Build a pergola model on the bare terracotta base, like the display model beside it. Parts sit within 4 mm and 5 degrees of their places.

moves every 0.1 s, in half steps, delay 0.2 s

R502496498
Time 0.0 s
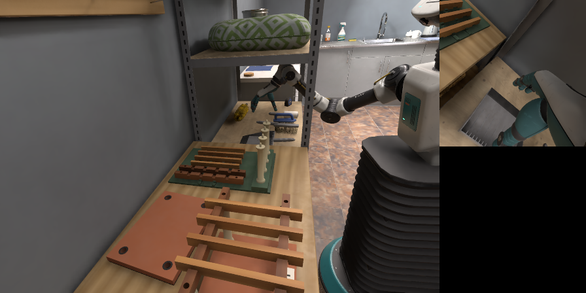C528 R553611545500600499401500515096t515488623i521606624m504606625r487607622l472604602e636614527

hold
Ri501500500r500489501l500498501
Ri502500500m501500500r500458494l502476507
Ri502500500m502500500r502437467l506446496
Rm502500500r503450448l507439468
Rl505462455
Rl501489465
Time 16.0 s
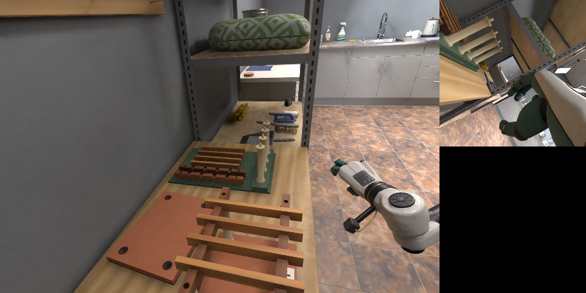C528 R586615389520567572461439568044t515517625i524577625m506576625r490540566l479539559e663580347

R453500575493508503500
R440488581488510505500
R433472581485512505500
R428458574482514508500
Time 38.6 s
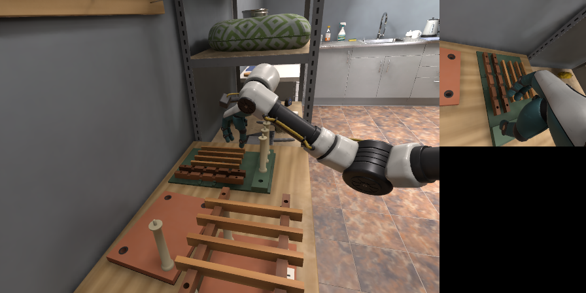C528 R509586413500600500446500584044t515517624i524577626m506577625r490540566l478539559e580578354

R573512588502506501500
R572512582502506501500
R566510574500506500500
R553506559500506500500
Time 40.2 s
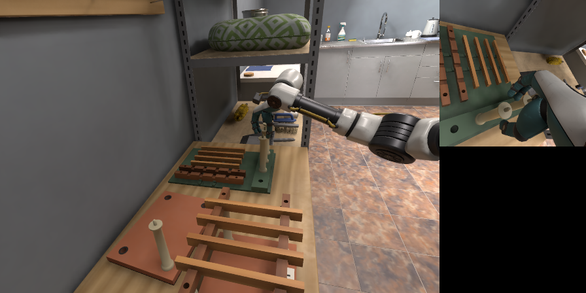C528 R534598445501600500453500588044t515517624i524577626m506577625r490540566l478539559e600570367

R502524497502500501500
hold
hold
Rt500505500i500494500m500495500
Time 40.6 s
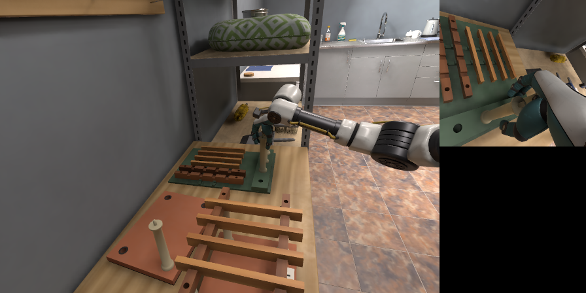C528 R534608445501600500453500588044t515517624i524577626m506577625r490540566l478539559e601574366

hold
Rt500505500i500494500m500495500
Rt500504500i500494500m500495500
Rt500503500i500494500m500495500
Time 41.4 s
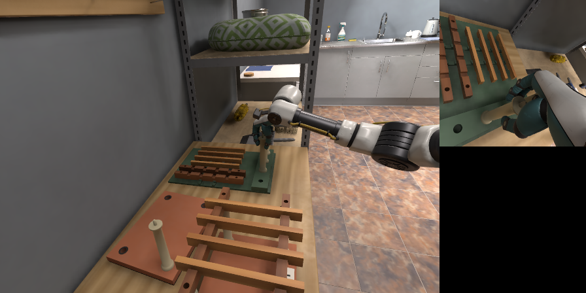C528 R534608445500600500453500588026t515525624i524565626m506567625r490540566l478539559e601574366

Rt500504500i500496500m500495500
Rt500502500i500494500m500495500
Ri500499500m500499500
Rt500508498i499498499m500498498r500500499
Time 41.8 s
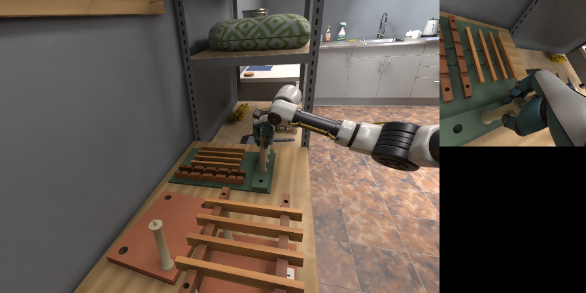C528 R534608445500600500453500588017t515528625i524559626m506562626r490540566l478539559e601574366

Rt501514496i499496497m499496497r500500497l501501498
Rt501516495i499493497m499493497
Rt501514496r500500497l501501497
Rm500492497r500500497
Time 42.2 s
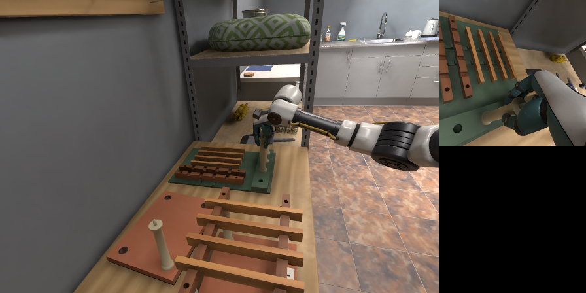C528 R534608445500600500453500588014t515530624i524558625m506561625r490540564l479540558e601574366

Ri498493498l500500498
Rr500500497l500500498
hold
R502488497r500501497l500501498
R502478497
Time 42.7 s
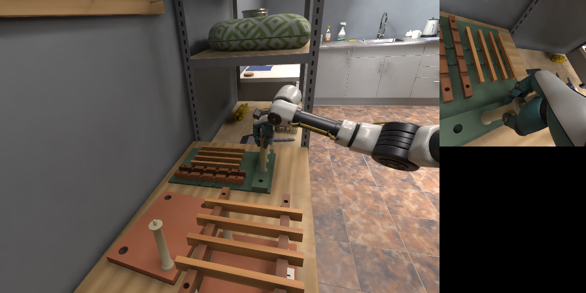C528 R534608445500600500453500588014t515530624i524557625m506561625r491540560l479540554e601574366

R502460497l500501498
R503446495r499501498l500501498
R508440491500496500500
R515450483500488500500
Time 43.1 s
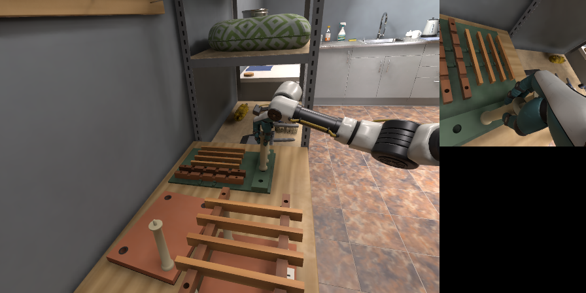C528 R534604445500600500453500588014t515530624i524557625m506561625r491541558l478541552e601573366

R519464476500482500500r500502499
R516476477500482500500
R511484481500488500500
hold
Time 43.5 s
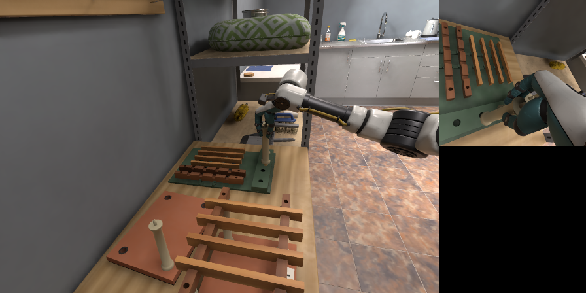C528 R536596442500600501446500584014t515530624i524557625m506561625r490543556l478542551e608568370

hold
hold
hold
hold
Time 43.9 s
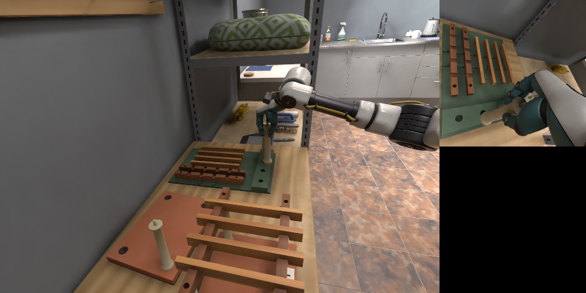C528 R537595440501600501443500582014t515530624i524557625m506561625r490543556l478542551e613566371

B500499506
B500497516
B500495529
B500493541
B500491553
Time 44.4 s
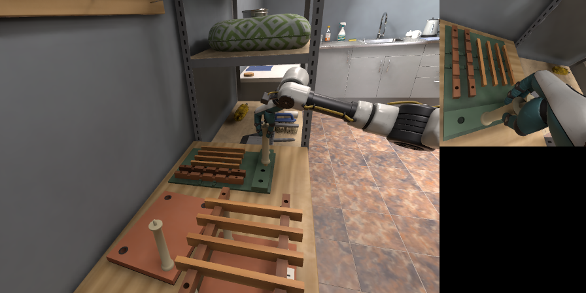C528 R534595439500600500441500581014t515530624i524557625m506561625r490543556l478542551e611566372

B500490562
B501489570
B501488576
B501487579
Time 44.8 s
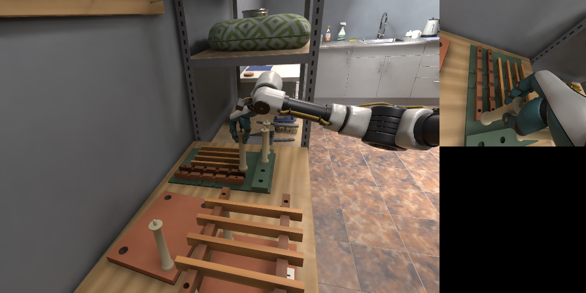C528 R509595430500600500430500572014t515530624i524557625m506561625r490543556l478542551e594566373

B501486582
B501486584
B500486582
B500487578
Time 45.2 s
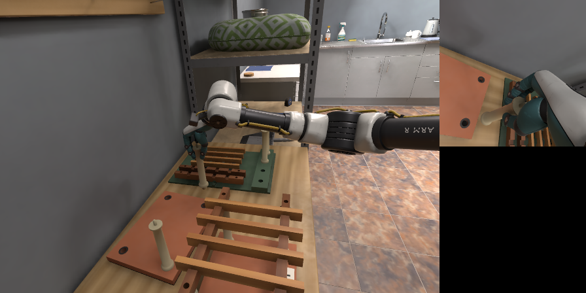C528 R471595407500600501416500555014t515530624i524557625m506561625r490543556l478542551e568566371

B501488573
B501490564
B500491557
B500492546
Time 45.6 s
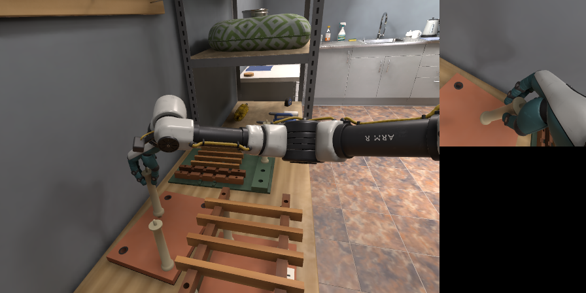C528 R440595377500600501406500535014t515530624i524557625m506561625r490543556l478542551e542566363

B500494535
B500496523
hold
hold
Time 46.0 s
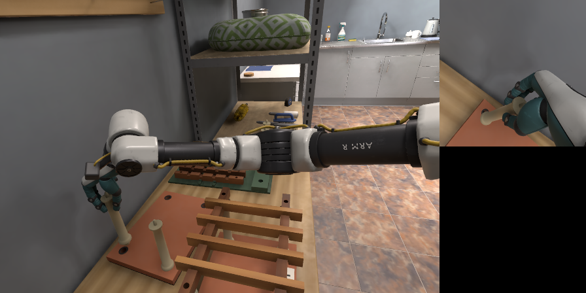C528 R424595355500600501402500521014t515530624i524557625m506561625r490543556l478542551e528566356

hold
R496504507500504500500 B500500501
R484516517498508501500
R479524520498510501500
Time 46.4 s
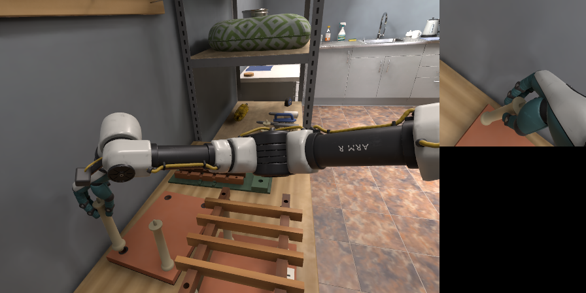C528 R423595352500600501402500520014t515530624i524557625m506561625r490543556l478542551e526566355

R481520520501510502500
R491510511
hold
hold
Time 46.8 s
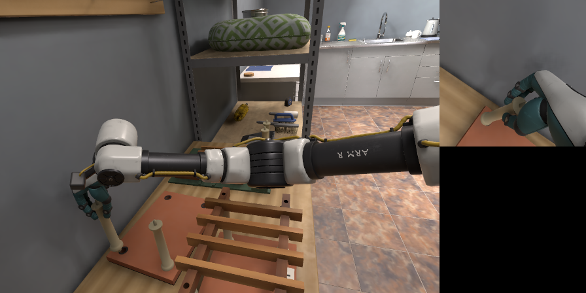C528 R419599355500600500403500525014t515530624i524557625m506561625r490543556l478542551e522569348

hold
hold
hold
hold
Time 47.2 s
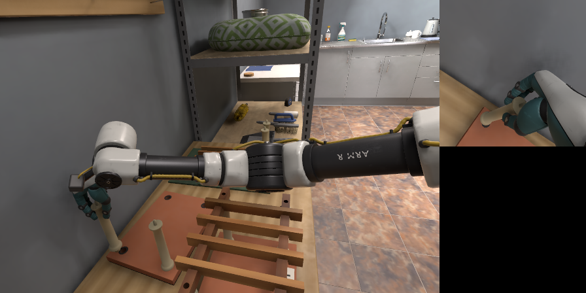C528 R418600356500600500403499526014t515530624i524557625m506561625r490543556l478542551e521569347

hold
R504494501
hold
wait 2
R507504504
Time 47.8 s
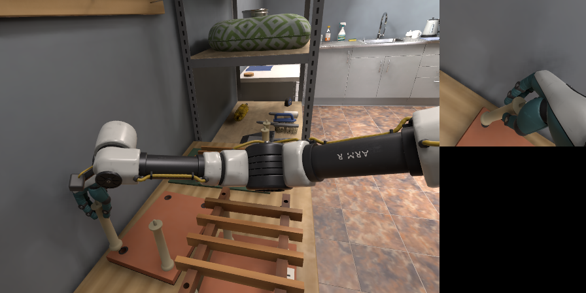C528 R418600356499600500403499526014t515530624i524557625m506561625r490543556l478542551e521569347

R511512509
R513516515
R513514515
R509506510
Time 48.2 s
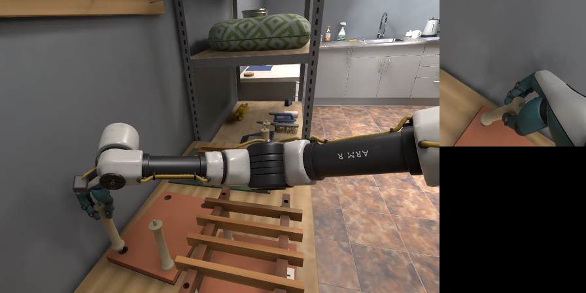C528 R419602358500600500403499526014t515530624i524557625m506561625r490543556l478542551e522569348

hold
hold
hold
R504498499501500502500
R504500499
